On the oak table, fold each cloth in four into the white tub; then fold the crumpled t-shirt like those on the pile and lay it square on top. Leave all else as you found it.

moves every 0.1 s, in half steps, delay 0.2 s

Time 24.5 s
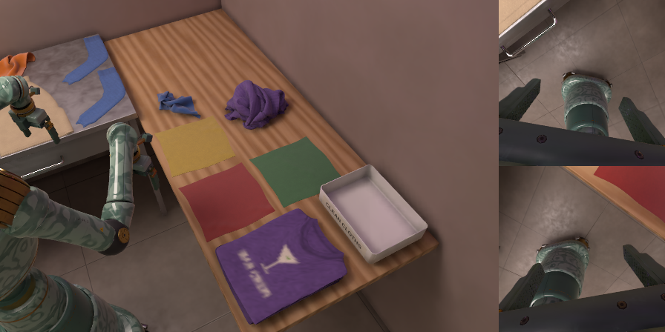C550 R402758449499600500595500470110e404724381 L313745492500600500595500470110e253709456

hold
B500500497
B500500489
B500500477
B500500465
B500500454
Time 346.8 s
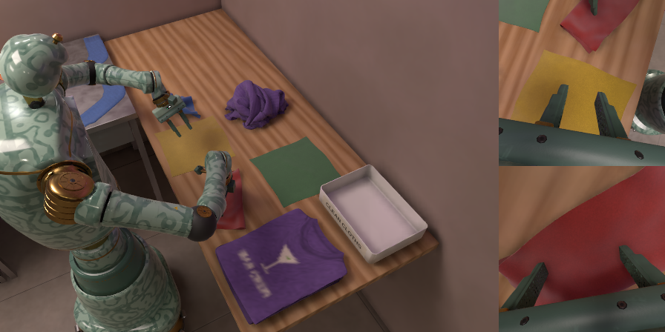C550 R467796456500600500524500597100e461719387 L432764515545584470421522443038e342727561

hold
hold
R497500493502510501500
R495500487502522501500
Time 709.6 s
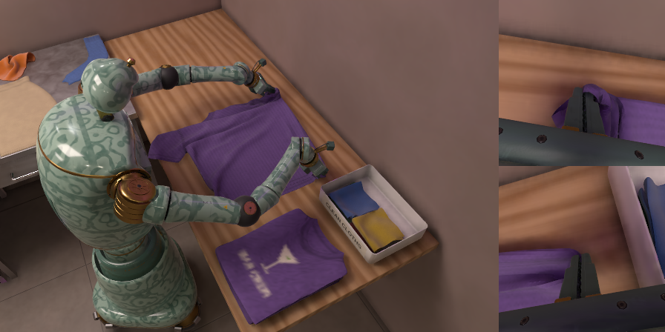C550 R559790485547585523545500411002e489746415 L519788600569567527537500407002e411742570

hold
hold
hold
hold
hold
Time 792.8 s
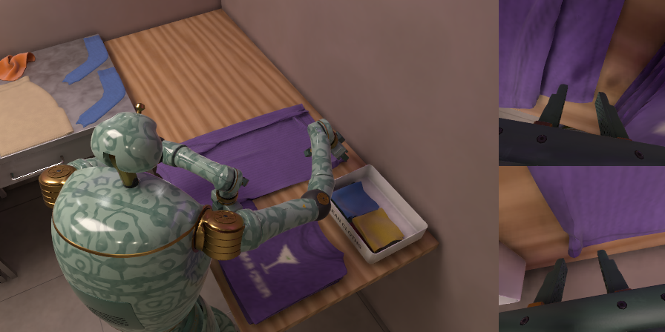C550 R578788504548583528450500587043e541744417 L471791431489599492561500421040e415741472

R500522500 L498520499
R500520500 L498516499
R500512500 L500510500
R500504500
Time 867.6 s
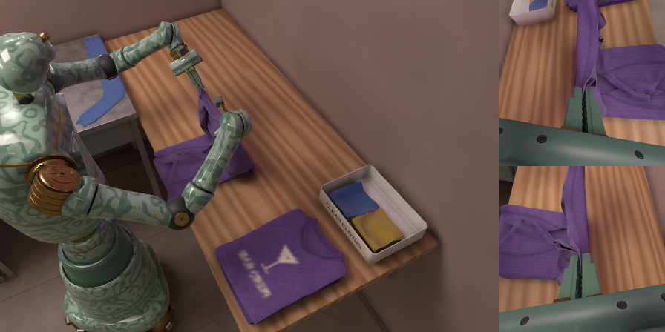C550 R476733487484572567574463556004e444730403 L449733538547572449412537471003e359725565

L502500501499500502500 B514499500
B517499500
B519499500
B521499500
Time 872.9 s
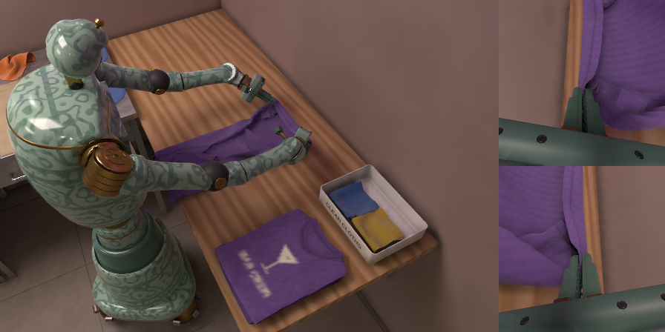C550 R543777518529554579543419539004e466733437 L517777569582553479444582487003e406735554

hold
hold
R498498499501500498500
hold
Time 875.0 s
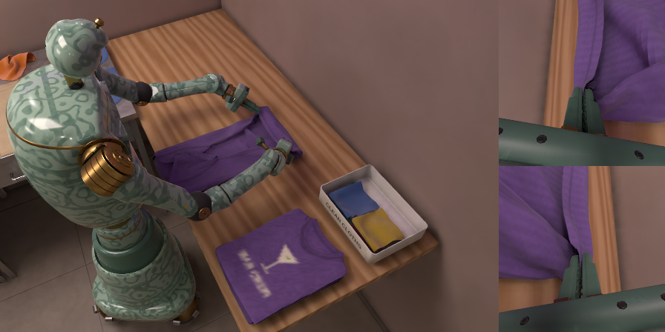C550 R526783510530553579542418539004e453752424 L500783561582553480444582487003e386750556

R461500482 L462500481
R461500482 L461500482
R460500484 L459500481e459520493
R461500482 L461502482
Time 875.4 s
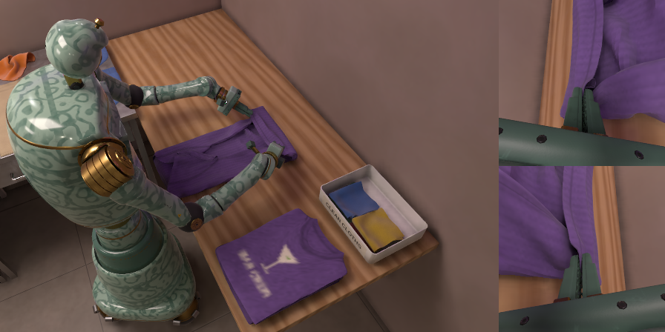C550 R518783506530553579542418539004e447758418 L492783557582553480444582487003e377754557

R461500482 L462502481
R464500485e468516483 L464500482
R477500491 L476500488
R491500496
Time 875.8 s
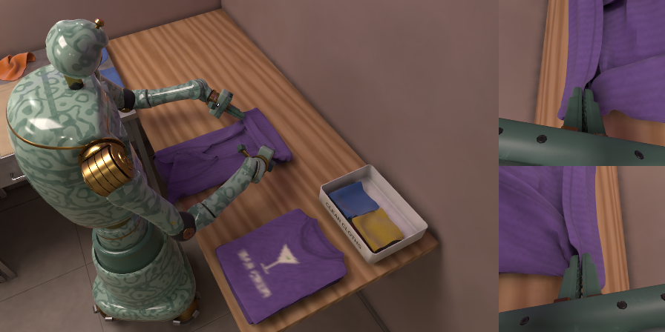C550 R509783503530553579542418539004e440762412 L484784554582553480444582488003e368758556

hold
hold
L498498499
hold
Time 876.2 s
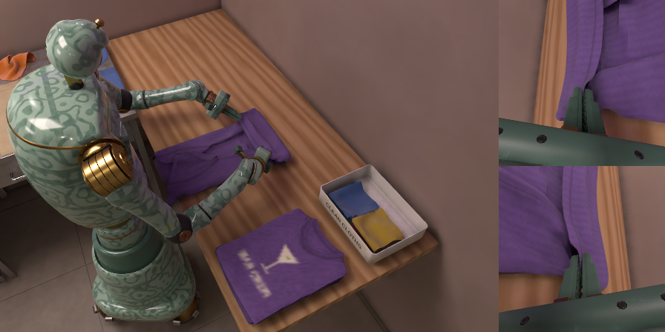C550 R508784502530553579542418539004e438763411 L482784553582553480444582487003e365759556

R505488503498500503500 L505488503498500503500
R516470509496498512500 L516470509493502510500
R524456512496496517500 L524456512490504515500
R526452511495496518500 L525452513489504516500
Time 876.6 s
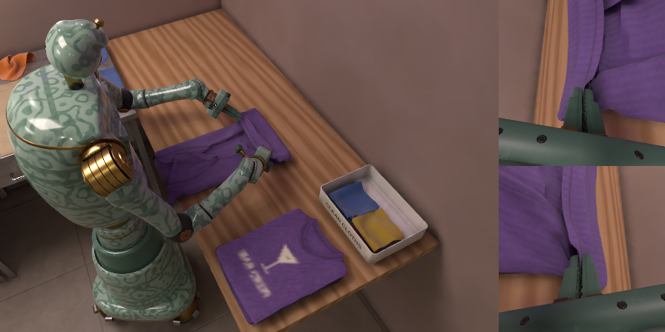C550 R508782502529554579544419540004e439763411 L483782553581554479442581486003e366758556

R522448510492496519500 L522450510489504516500
R514446505491498520500 L513448506489504516500
R508442503492498521500 L507444505487502518500
R506442502492498521500 L505442503488502521500
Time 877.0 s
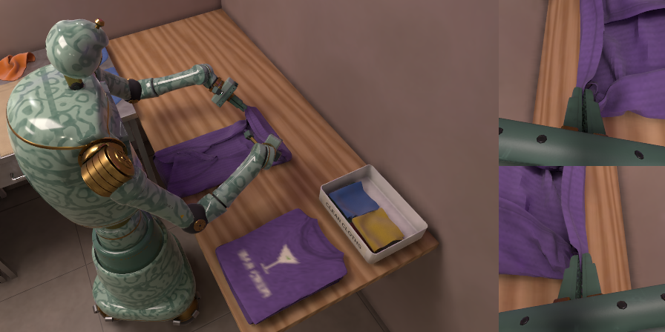C550 R513772505519562577553428545004e450756415 L488772556574561472433572482003e376751562

R506442502492498521500e543458523 L506442502488502521500
R508442503492498521500 L507442505486502520500
R497446500492496519500 L497446500489502516500
R483450493494498515500 L483450493491502513500
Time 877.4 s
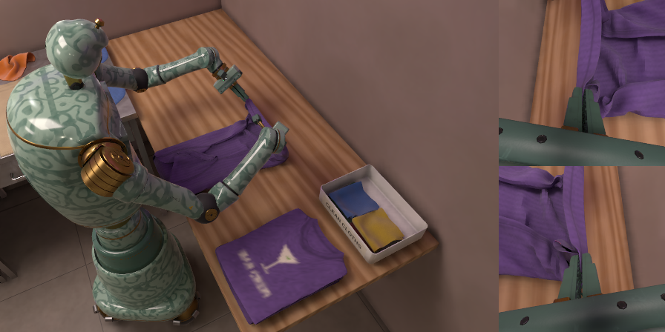C550 R515760505508568573563440549004e459748419 L489760556564568465424560476003e384743568

R473452486495498514500 L473452486492502511500
R470450484496498512500 L468450483492502511500
R469450485496498512500 L468452483492502511500e499480516
R469452485496498512500 L469454485493502510500
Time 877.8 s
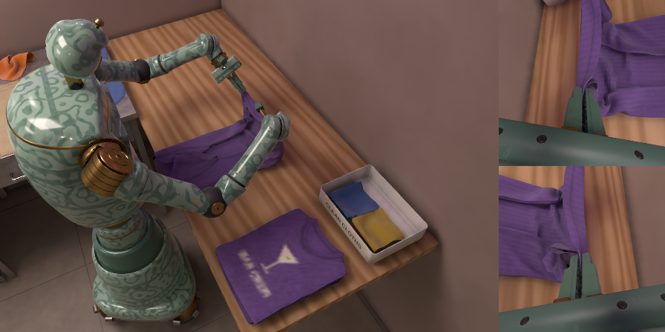C550 R512750503499571570568449553004e465742420 L486750555557571460418551473003e387736572

R469452485496498512500 L470454487491502509500
R470450484496498512500 L469452485490502510500
R465454483496498512500 L464456482493502510500
R459464481e509490480 L458464480495502507500
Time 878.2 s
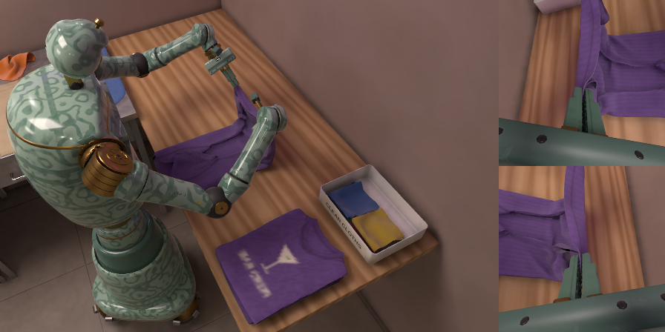C550 R506741501494573568571455554004e469737417 L480741552553573456415544472003e386731576

R452470478498500506500e504498476 L453472477497502505500
R450472477498500506500e505496472 L451474476497502505500
R450472477498498506500e506490470 L450472474498502506500
R451474476498498506500e506488470 L451472476498500506500
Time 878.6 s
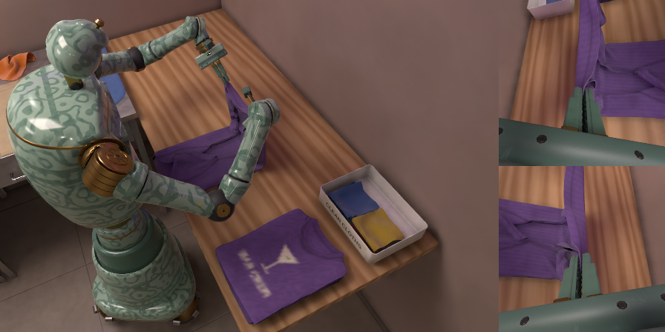C550 R497732496489574567574461555004e471735412 L471733548548574453413539471003e382727580

R450472474498500506500e506486470 L451472476497500505500
R448472476497500505500 L451474476497502505500
R458478483 L461480480
R480490491499498504500 L481490489
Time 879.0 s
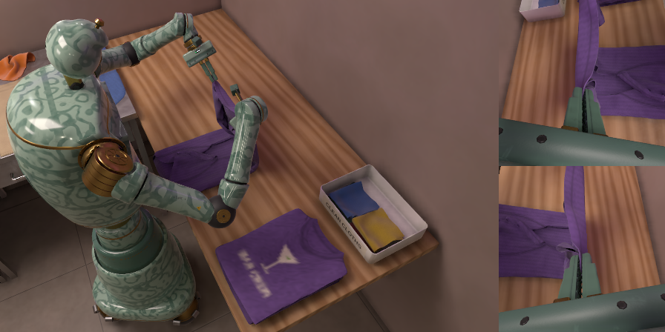C550 R487727491487574566575464556004e472733406 L461727543546575452411535470003e377724584

R495498497500498503500 L495496497
R500500500
hold
hold
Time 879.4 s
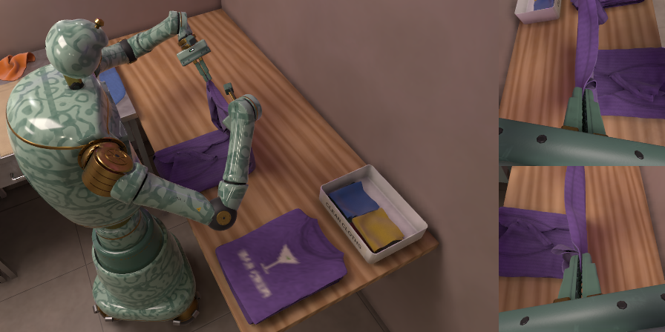C550 R483725489485575565575466557004e473731402 L457725541545575451411534471003e374722586

hold
L500498500
R498500499499500502500 L500498500
L500498500
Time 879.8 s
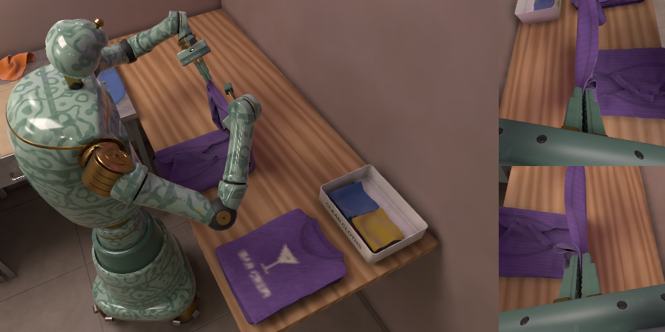C550 R483725489485575565575466557004e473731403 L457725541545575451411534471003e374722586

R500498500
R500498500
L498500499499500502500
R500504500e506494487 L500506500
R500518500e517486465 L500518500e492498514
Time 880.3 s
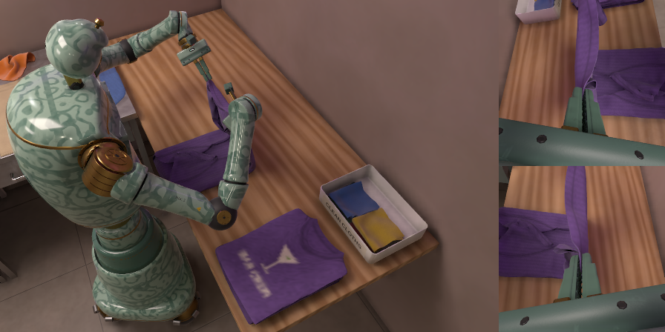C550 R483725489485575565575467557004e473731403 L457725541545575451411534470003e374722586

R503534500e525488454 L500536500e487502522
R503548500e524498456 L502548501e486514524
R501554498e518510464 L502554501e491526520
R500548500e516516474 L500550500e494528515
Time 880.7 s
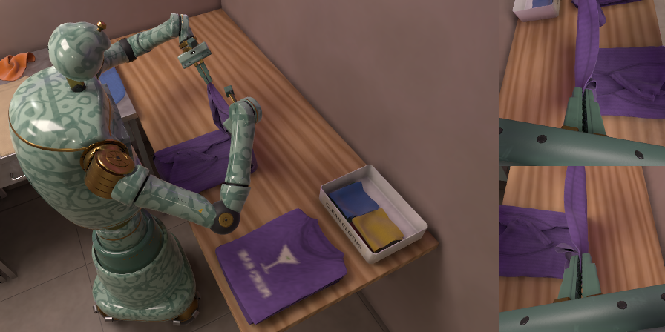C550 R483729490485575564575467557004e476729397 L457729541544575451411533470003e373722588

R498540499e515518481 L498540499e497528515
R498536499e515518486 L497536500e498528513
R498536499e515518486 L496536499e500528514
R498530499e516516487 L498532499e500526514
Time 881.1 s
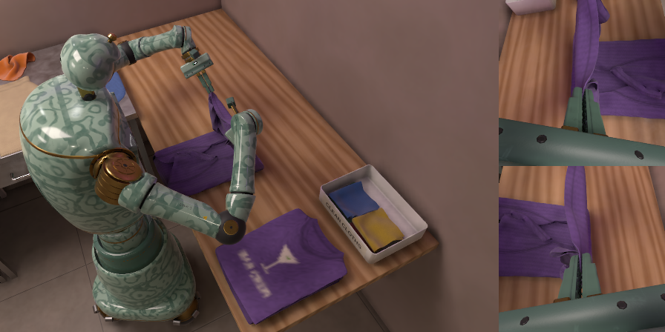C550 R483740490485575564575467557004e480732391 L458740541544575451411533470003e372728592

R497518498500500500500e517508490 L497518498e502518514
Re511496491 Le500504510
hold
hold
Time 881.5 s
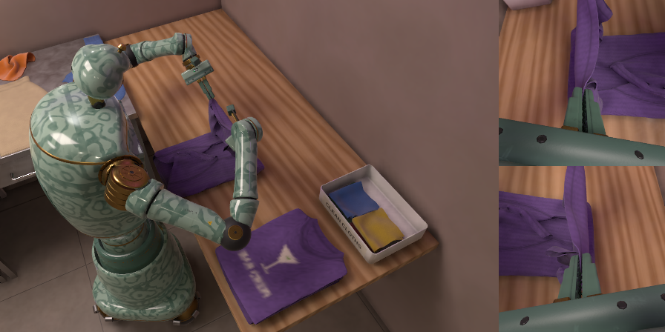C550 R483746490485575564575467557004e483735389 L457746541544575451411533470003e372733595

hold
hold
hold
hold
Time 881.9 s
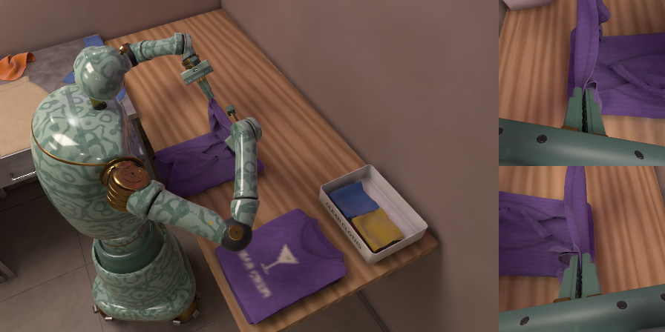C550 R483746489485575565575467557004e484734388 L457746541544575451411534470003e372733595

hold
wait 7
R508512503496500509500 L508512503494500508500
R517524507491500516500 L516524509491498516500
R524530512490500522500 L524532512490498522500
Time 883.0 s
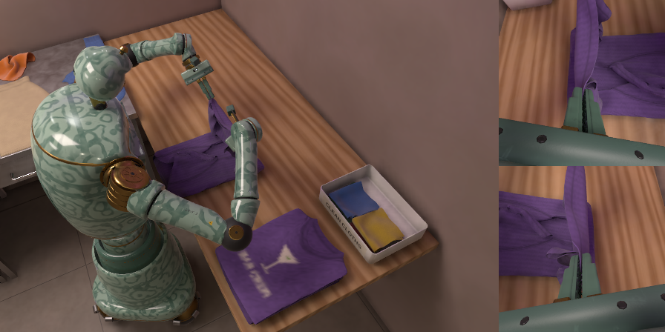C550 R483746489484575564576467557004e484734388 L457746541544575450410533470003e372733595

R522530513488502521500 L524532512491500520500
R525532513490502515500 L525532513493500517500
R531536515492500511500 L530536516495498514500
R536540515493500510500 L535538517496498512500
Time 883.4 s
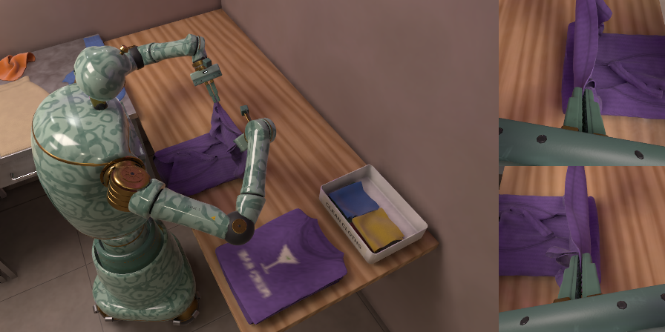C550 R487752492474576559579481558004e485735393 L462752543534576445407519468003e378734593

R535540517491502509500 L536540518499500512500
R535538517490502508500 L535538517499500512500
R535536517491502509500 L535536517499498512500
R533538516493500507500 L535538517499498509500
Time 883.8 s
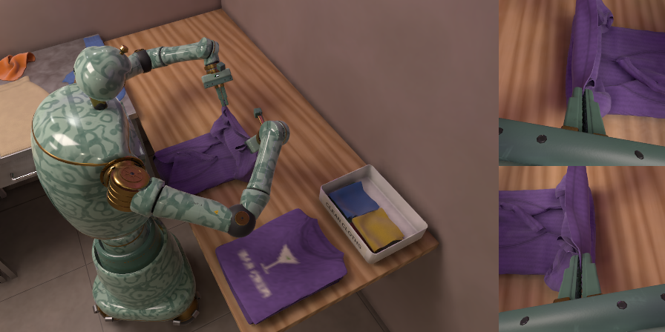C550 R495761496468578554580492559004e486737400 L470761547526578443406507468003e385736590

R535538517495500504500 L535538517500500507500
R535536517493502503500 L535538517501500506500
R535538517493502503500 L536536518501498506500
R535538517493500503500 L536538518501498506500
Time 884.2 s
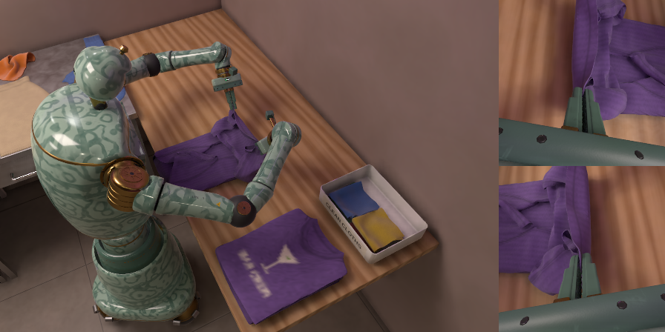C550 R503769499464578550580499559004e486738409 L477770551520579442405500468003e393738586

R535538517 L535538517503500507500
R530536513494500501500 L530536513
R524534512 L525532510502498504500
R522530510496502499500 L522530510502498504500
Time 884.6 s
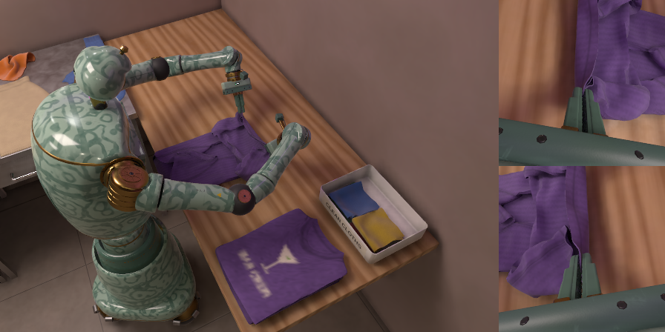C550 R509777503462580547580503559004e486738419 L483777554517579442405496468003e402739580

R522530510496502499500 L522530510503500502500
R522532510494500501500 L524534512503500502500
R519532511 L522532510502500504500
R511518508 L513518506
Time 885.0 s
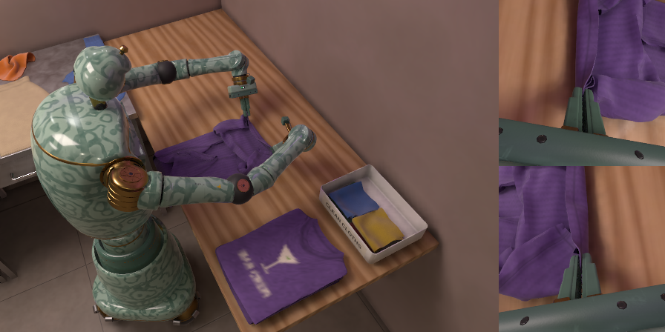C550 R515785505462581545581506559004e485738429 L489785557515581443406494468003e409739574

R504506501
hold
hold
hold
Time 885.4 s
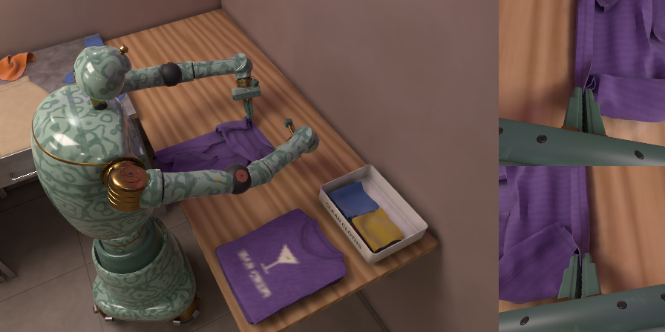C550 R518788507461581544580507559004e483736437 L492788558513581443406493468003e415737569

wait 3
R503498502500500500514 L505498503500500500515
R509496504498500499520 L511496505501500498521
R512490504 L513490506504500498500
R512484504499500494506 L510484507507500497506
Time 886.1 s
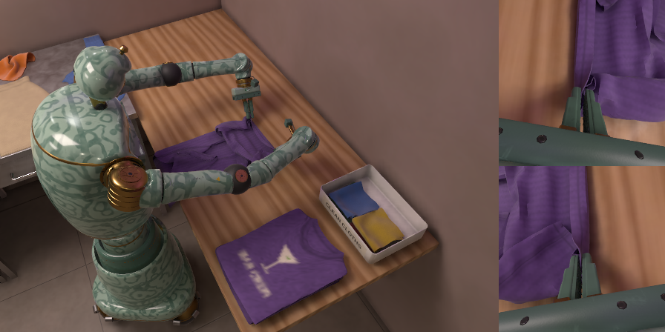C550 R518788507461581544581506559004e483736437 L492788558513581443406493467018e416737568

R512482504499500492500 L509482509507500497500
R513482502497500490500 L509482509507500497500
R509476501496500488500 L505478506512500496500
R504472501496500485504 L500472503516500494504
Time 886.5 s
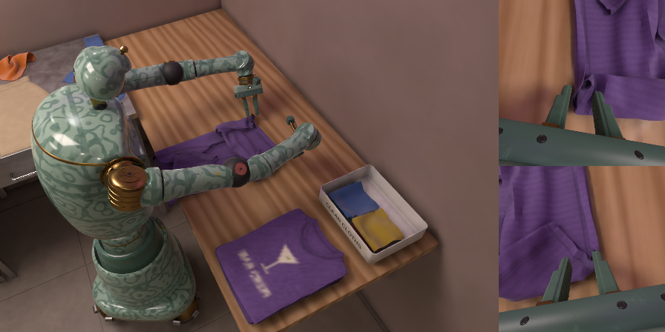C550 R521786508464583543581504559030e483732441 L494786560515583446406495467030e418734567

R501468498495500482500 L499468502517500493500
R500468497497500481500 L499468502517498493500
R500468497497500481500 L499470502517498493500
R501470498497502483500 L498470499516500494500
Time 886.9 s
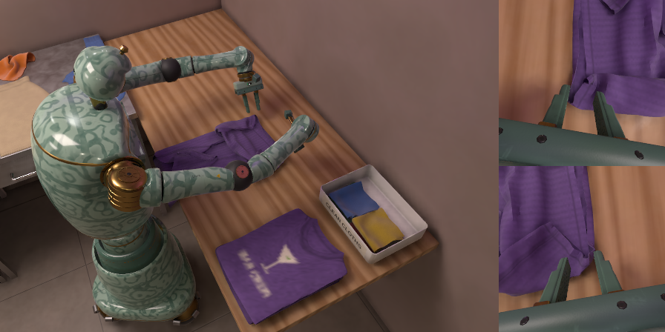C550 R522780508473588540581498559034e485732436 L495781561518587455406502467034e415733571

R501478498 L500480500511500495500
R501492498500500497503 L500492500504500498503
hold
hold
